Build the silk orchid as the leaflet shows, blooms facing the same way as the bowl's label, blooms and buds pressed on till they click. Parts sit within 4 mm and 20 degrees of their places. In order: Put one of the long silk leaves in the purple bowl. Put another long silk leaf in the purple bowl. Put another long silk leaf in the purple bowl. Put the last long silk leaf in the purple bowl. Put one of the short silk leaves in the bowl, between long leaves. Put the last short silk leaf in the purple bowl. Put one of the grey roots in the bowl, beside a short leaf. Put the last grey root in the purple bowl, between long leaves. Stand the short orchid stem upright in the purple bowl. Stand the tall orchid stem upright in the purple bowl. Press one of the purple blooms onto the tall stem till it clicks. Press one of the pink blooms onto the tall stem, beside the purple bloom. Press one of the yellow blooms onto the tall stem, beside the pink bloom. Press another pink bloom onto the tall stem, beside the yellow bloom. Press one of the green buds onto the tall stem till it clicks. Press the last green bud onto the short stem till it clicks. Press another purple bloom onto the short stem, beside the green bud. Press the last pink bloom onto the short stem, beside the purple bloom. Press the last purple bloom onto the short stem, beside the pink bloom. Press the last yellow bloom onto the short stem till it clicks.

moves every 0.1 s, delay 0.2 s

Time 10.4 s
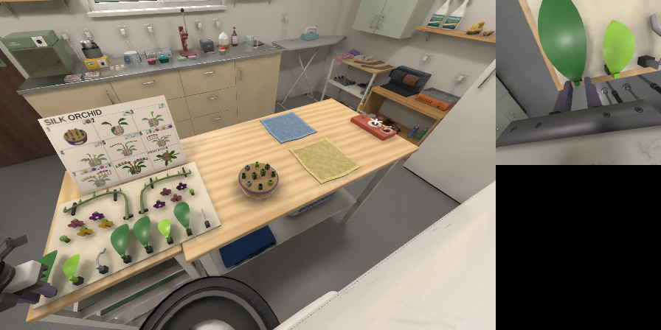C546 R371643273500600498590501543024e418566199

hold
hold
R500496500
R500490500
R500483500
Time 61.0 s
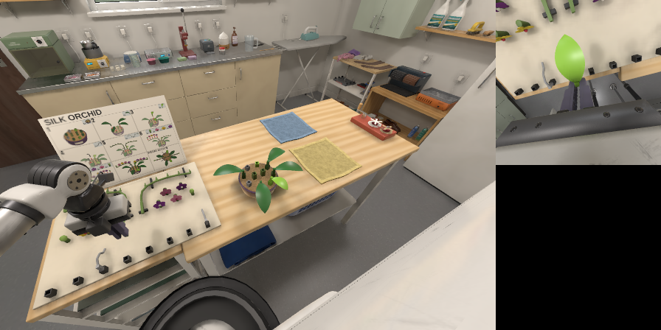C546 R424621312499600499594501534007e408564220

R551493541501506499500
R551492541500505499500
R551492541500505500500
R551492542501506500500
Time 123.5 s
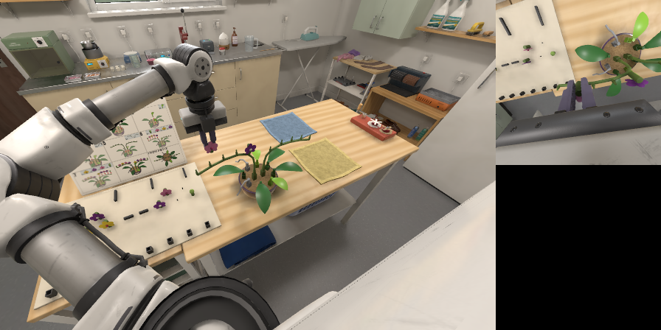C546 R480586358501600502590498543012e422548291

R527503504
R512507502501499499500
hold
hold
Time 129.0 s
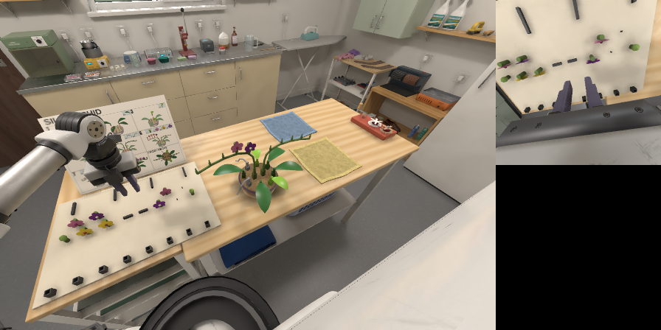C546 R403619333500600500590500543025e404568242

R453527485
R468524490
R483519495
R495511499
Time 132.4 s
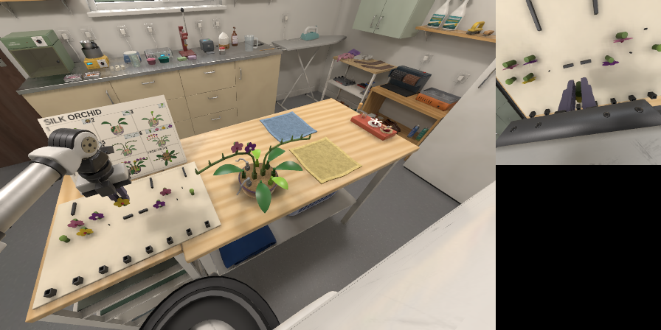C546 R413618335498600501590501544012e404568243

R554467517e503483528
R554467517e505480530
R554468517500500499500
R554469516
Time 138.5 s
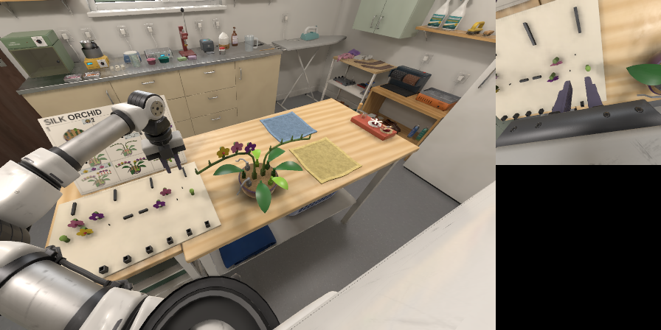C546 R435618358500600500590500544025e409564271

R471534500e497521497
R484526500
R494516500
R499506501
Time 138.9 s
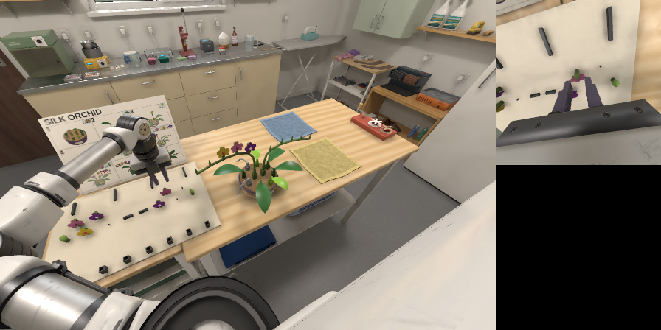C546 R422634358499600499590501543025e407573269

hold
hold
hold
R500505500
R500510501501500501500
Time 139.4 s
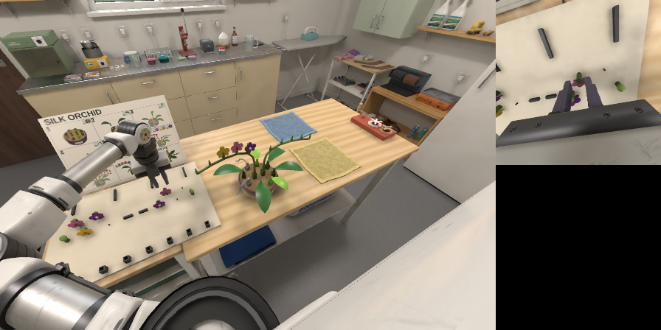C546 R422635358499600500590501544025e407573269

R500517501
R500521500
R501520500
R500515500
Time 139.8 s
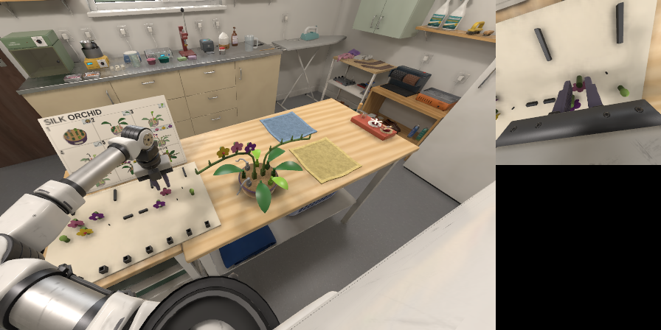C546 R422641359498600500590501544025e407576269

R500508500
hold
R500500500
hold
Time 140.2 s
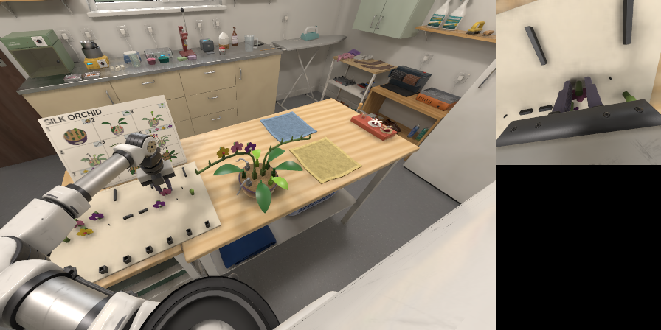C546 R422646359498600500590501543025e407578269

R500500500500500500475
hold
hold
hold
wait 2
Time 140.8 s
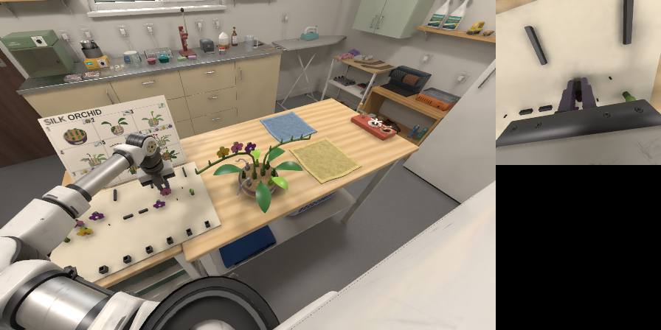C546 R422646359498600500590501543012e407578269

R500498500
R500488500
R502476500
R511465499
R523457497
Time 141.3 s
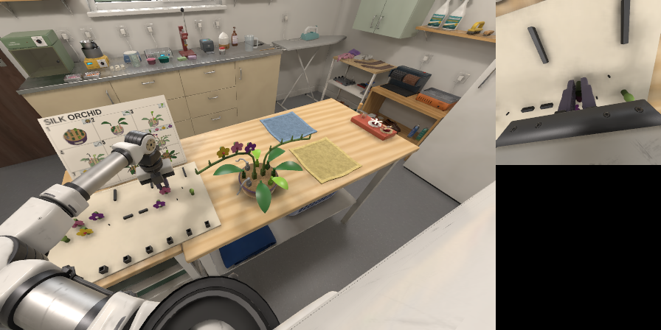C546 R423639358498600501590501544012e407576269

R535453495
R542452494499500499500
R544452493
R545451493
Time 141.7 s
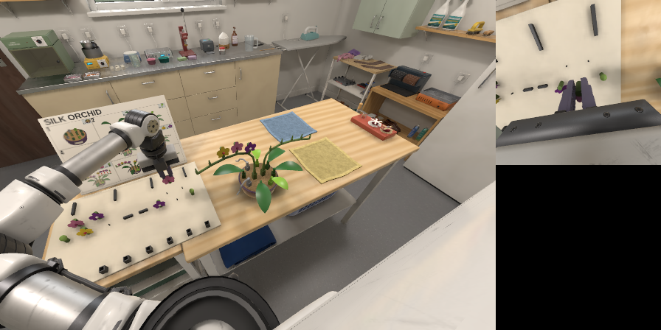C546 R436621357498600501590501544012e408565270

R545451494500500498500e508478511
R545452494
R543453494
R542455494499500499500
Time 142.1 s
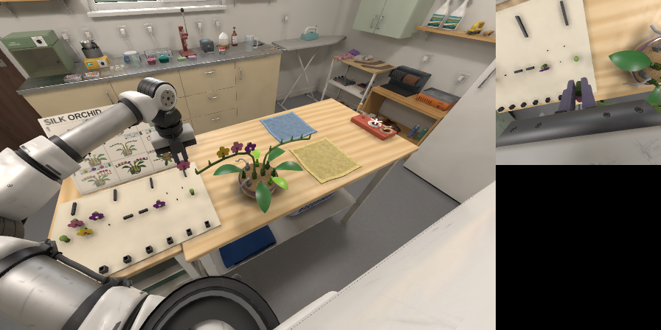C546 R456600354500600501590499544012e412554274

R536466495
R527480497
R516498498500500499500
R507510499
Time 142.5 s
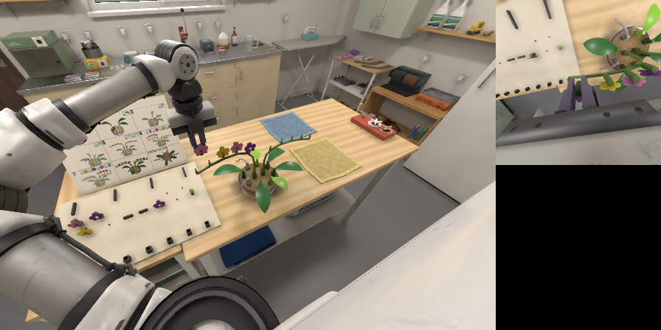C546 R472585351501600501590499544012e417545280

R502510500
hold
hold
hold
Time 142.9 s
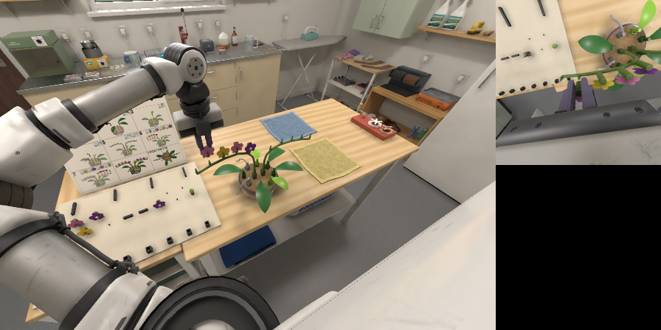C546 R473588351501600501590498544012e417546281

R500501500
R500504500
R500506500
R500506500
R499506500
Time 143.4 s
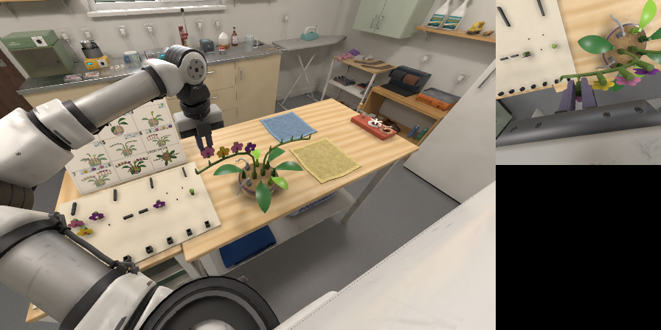C546 R473589351501600501590498543012e417547281

R499506500
R500506500
R500505500
R500505500
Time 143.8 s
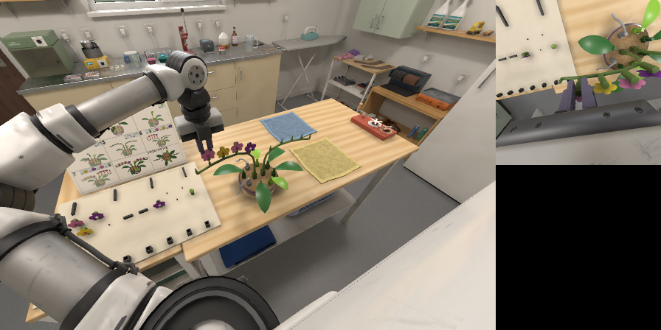C546 R473592351501600501590498544012e416548280

R500505500
R501505500
R501504500
R500504500
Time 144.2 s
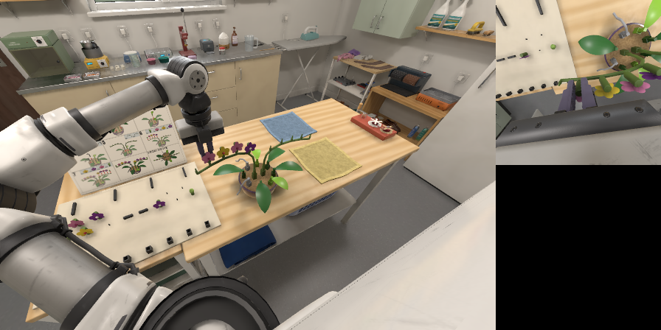C546 R473594351501600501590498544012e416549281

R500505500
R500505500
R500506500
R500500501
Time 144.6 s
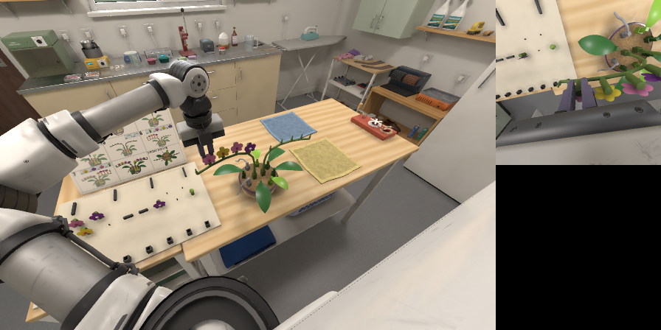C545 R473595351501600501590498544012e416550281

R501499501
hold
hold
hold
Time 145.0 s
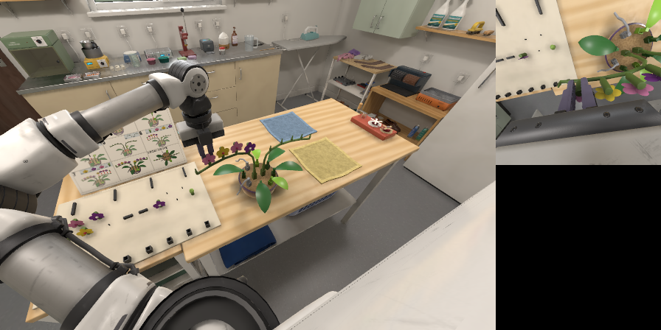C546 R473595351501600501590498544012e416549280

hold
R501500500500500500516
hold
hold
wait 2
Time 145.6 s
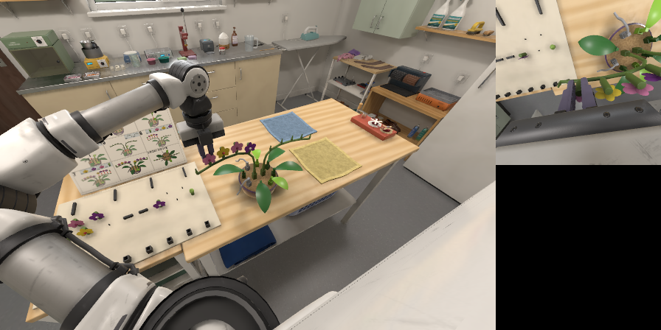C546 R473595351501600501590498544028e416549280

hold
R500494500
R500480500
R498470501
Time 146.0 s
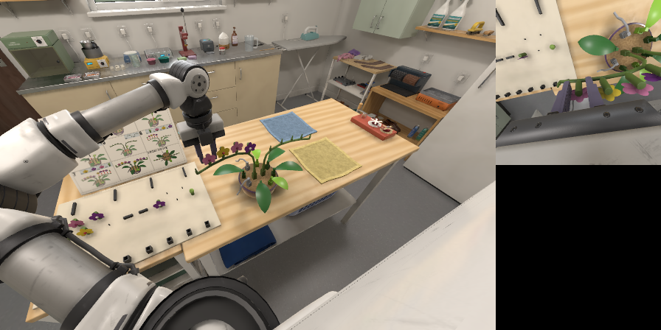C546 R473593351501600501590498544028e416549280

R493469502
R485483503
R476508505
R471532506500500501500
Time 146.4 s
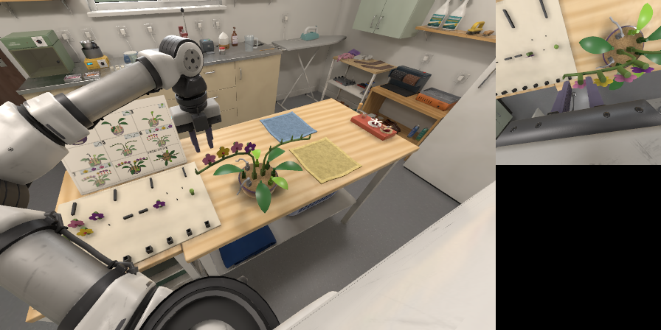C546 R470583352501600501590498544028e417544279

R469550507
R472560506500500501500
R474564505
R477563504500501501500e491534496
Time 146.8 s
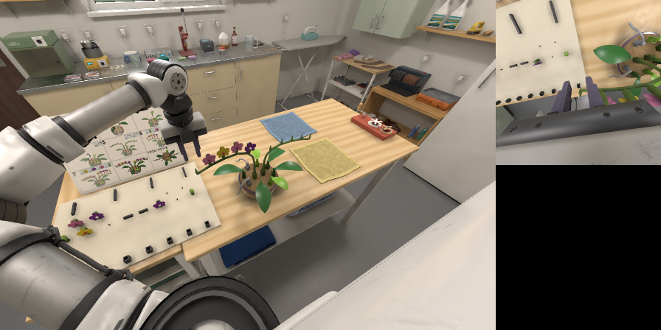C546 R457603355500600501590500544028e412554276

R481561504
R488554503
R494539501
R498523500
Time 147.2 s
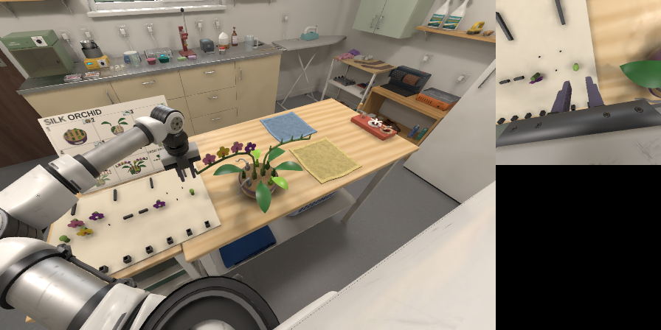C546 R449629356499600500590501543028e409568275

hold
R500502500
hold
hold
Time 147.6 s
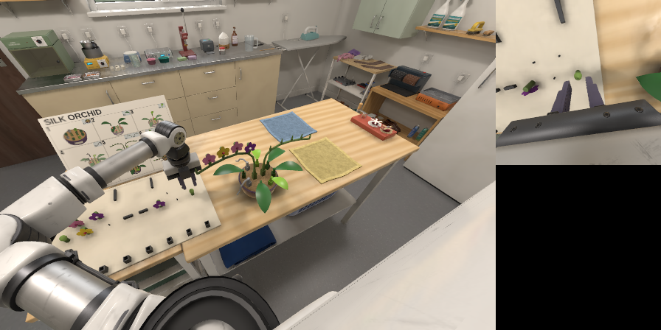C546 R449635356499600500590501543028e409571275

R499504500501499501500
R499510500
R499517500
R500521501
R500520500
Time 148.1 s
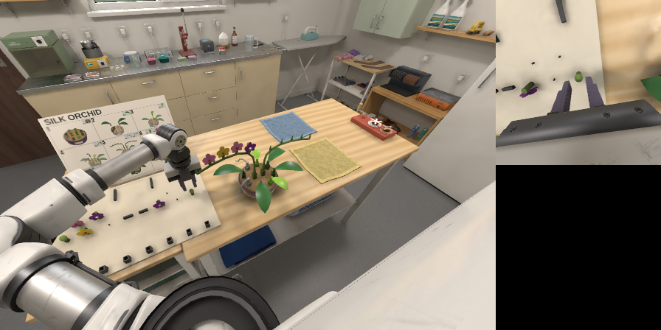C546 R448639356498600501590501544028e409573275

R500515500
R500508500
hold
hold
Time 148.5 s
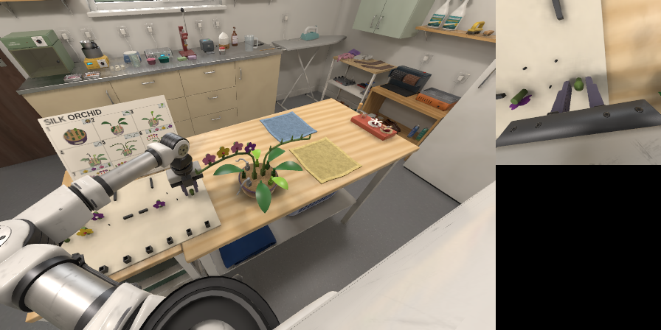C546 R448645357498600501590501544028e409576275

R500500500500500500472
hold
hold
hold
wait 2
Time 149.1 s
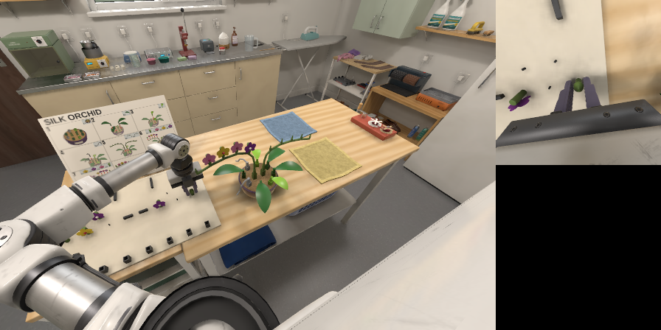C546 R448645357498600501590501544016e409576275

R500498500
R500488500
R500476499
R502460498
R504447497
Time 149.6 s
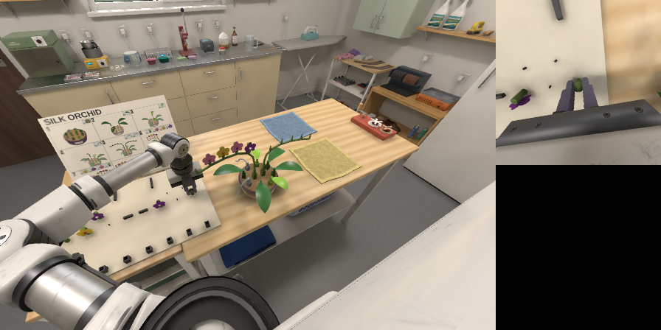C546 R448642356498600501590501544016e409573275

R508440494e502472496
R512439491e503473496
R516440488
R519442485
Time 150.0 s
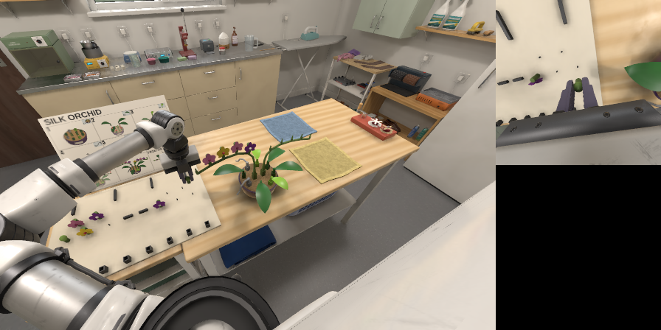C546 R452616354498600502590501544016e410561273

R521446484
R520453485498500499500
R516468489
R512484492
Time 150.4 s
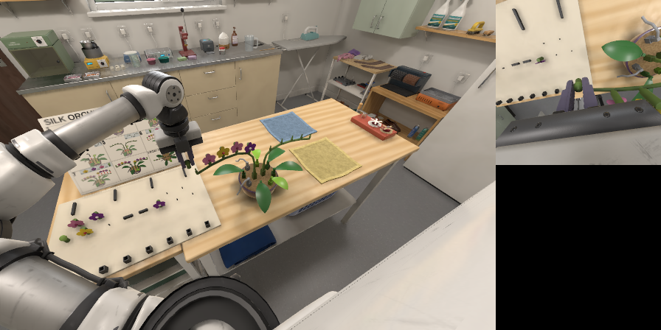C546 R459594348498600502590501544016e413549271

R507501495
R503512497
R501511499
hold
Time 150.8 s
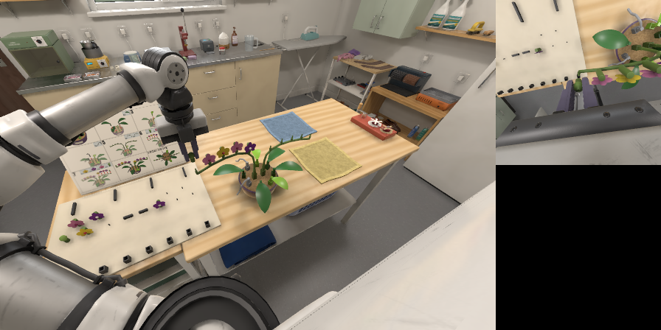C546 R464590345499600500590501544016e413547271

hold
hold
R499501500
R499504500501500500500
R499506501502500500500
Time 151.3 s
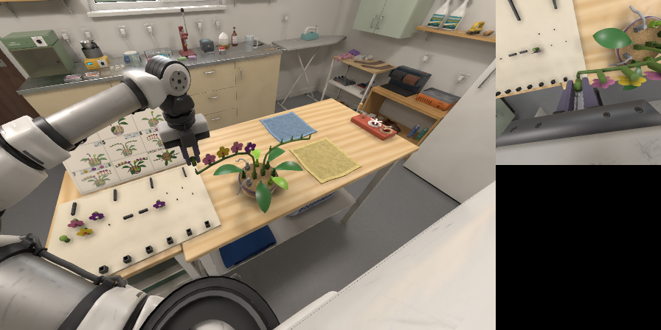C546 R464592345499600500590501544016e413548271

R500506501
R500505500501499499500
R500505500
R500506500
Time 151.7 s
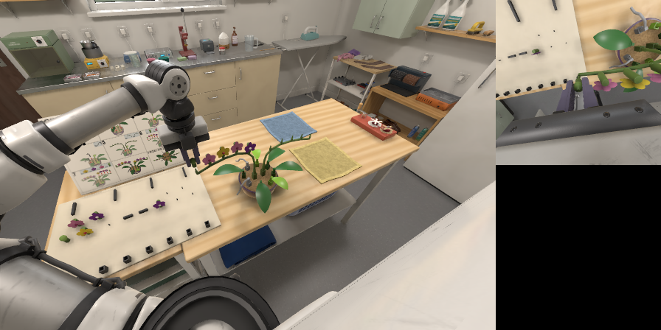C546 R464594345499600502590500544016e412549270

R500506500
R500505500
R500505500
R500505500
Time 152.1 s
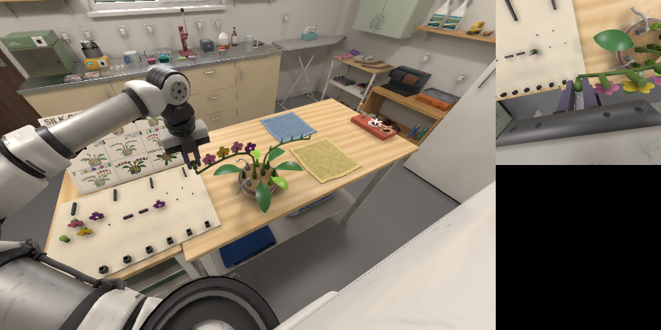C546 R463596345500600503590499545016e412550270

R500505500
R500505500
R500505500
R500505500
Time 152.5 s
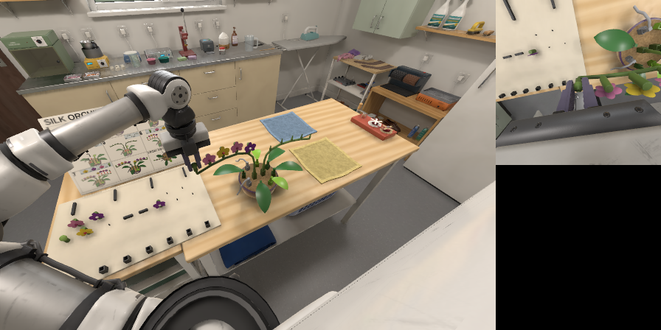C546 R463598345500600502590499545016e411551270

R501506500
R500500500
R501499501
hold
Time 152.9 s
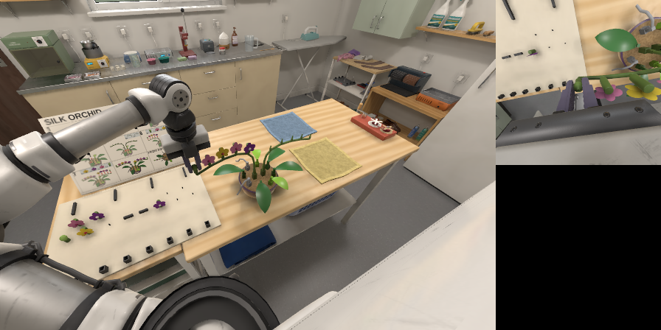C545 R463600345500600503589499545016e411552270

hold
hold
hold
R500500500
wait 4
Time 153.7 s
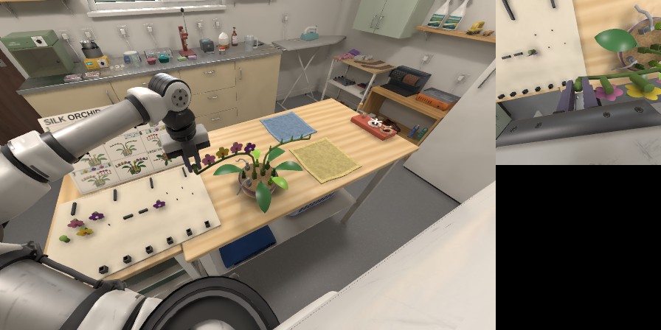C546 R463599345500600503590499545016e411552270

R500501500500500500512
hold
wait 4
R500493500
R501480500
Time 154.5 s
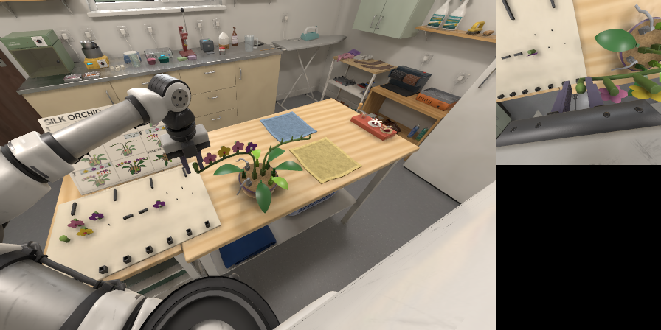C546 R463599345500600503590499545028e411552270

R498470500
R490468497
R477479493
R462499488
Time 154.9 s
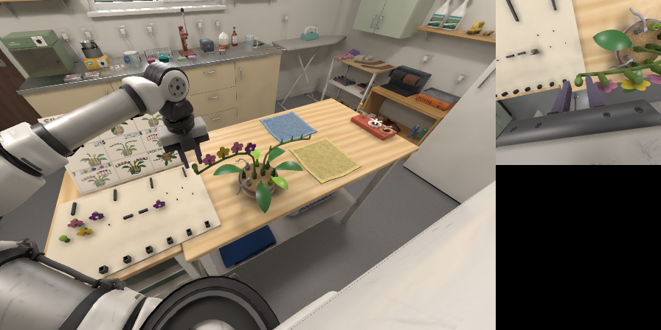C546 R462590345500600503590499544028e412547268

R451516484
R444524482500501501500
R442526481
R441526481
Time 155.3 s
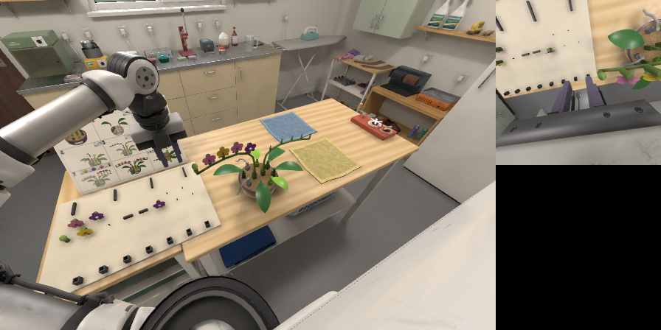C546 R445591339500600502590499544028e408553255

R440526481
R440526481e497522472
R441526482e498522476
R441526482
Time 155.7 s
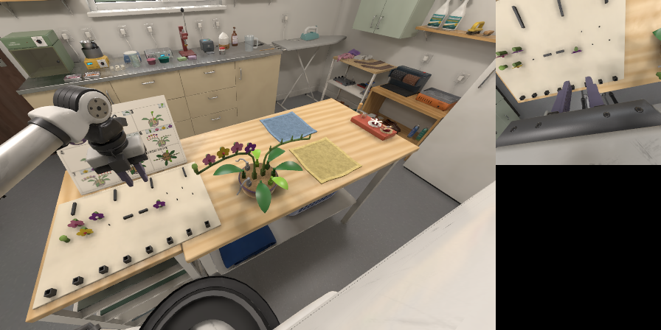C546 R419603331500600502590499544028e405562240

R440526481
R439526481500500501500
R440526482
R440526482
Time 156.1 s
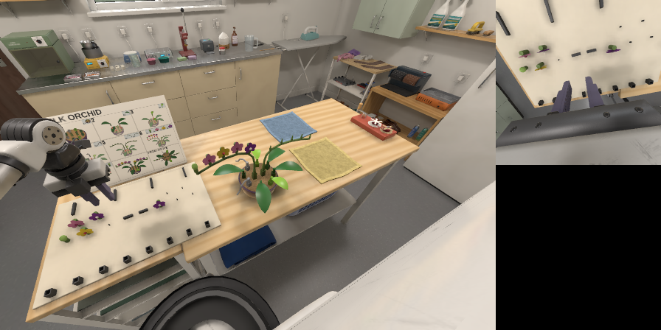C546 R393614323500600502590499544028e405570232

R441526483500500501500
R444525483
R455524487
R473522493
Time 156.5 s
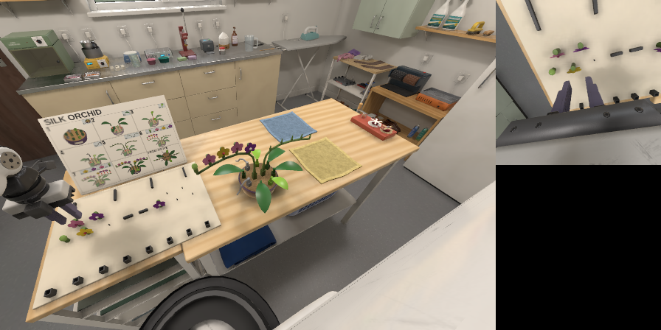C546 R367625315500600501590500544028e405575232

R488516498
R496508500
R499501501500500501500
hold
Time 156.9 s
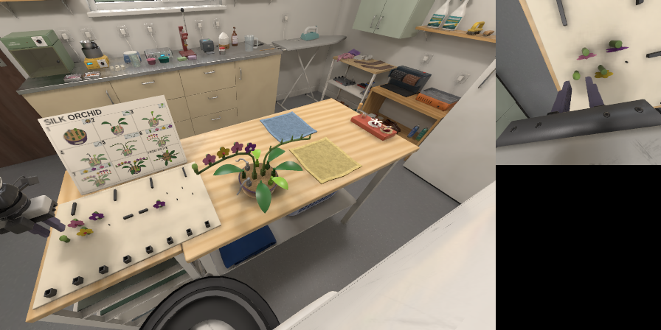C546 R357634312499600501590500544028e405578234

hold
hold
R500505498499500500500
R499511496
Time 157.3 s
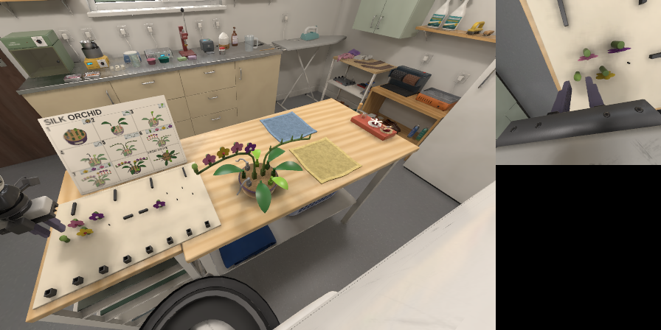C546 R357634312499600501590501544028e405578234

R499518497499500500500
R499523499
R500522500
R500517500
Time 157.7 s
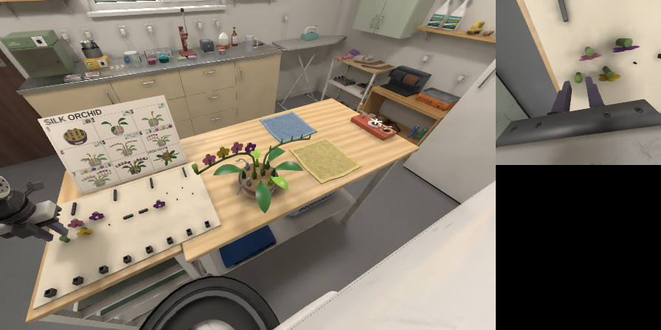C546 R356642311499600500590501543028e405581234

R500509500
hold
hold
R500500500
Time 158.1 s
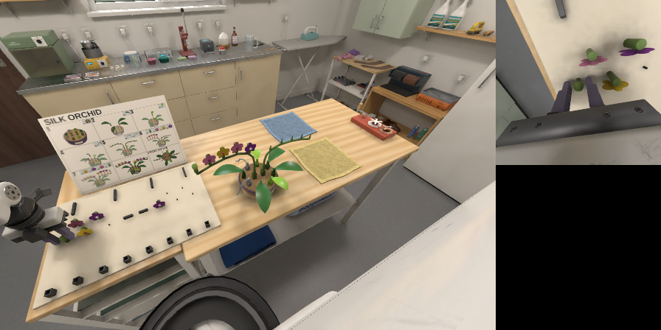C546 R356646311499600500590501543028e405583234

R500500500500500500472
hold
hold
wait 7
R500498500
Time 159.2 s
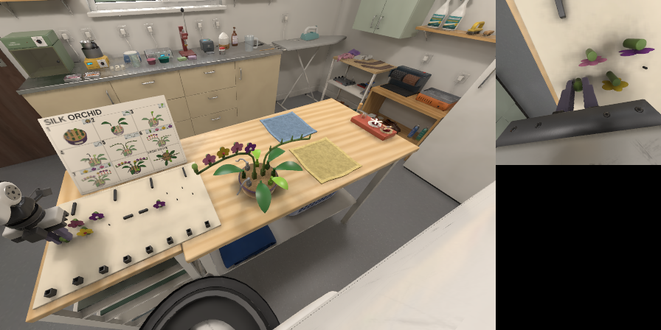C546 R356646311499600500590501543016e405583234

R500489500
R502478501
R512472504
R525470510e500489497
R539471516
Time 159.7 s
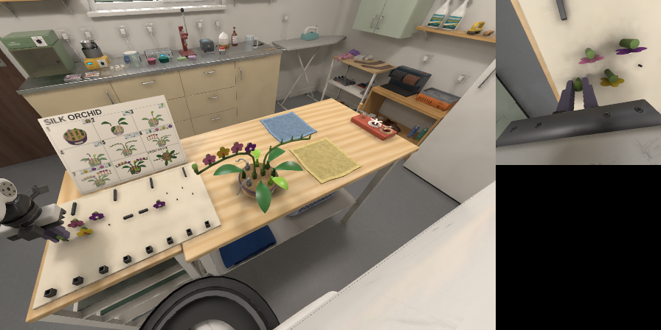C546 R358638312498600500590501544016e405579233

R550473520
R555473522
R556473523
R557473523
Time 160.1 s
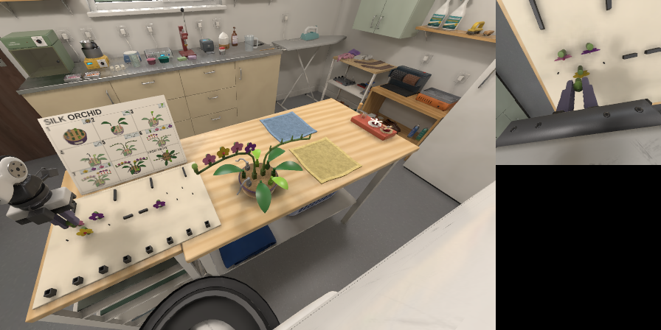C546 R375627318498600500590502544016e405574233

R557473522
R556473523
R556473523e500486526
R556474523
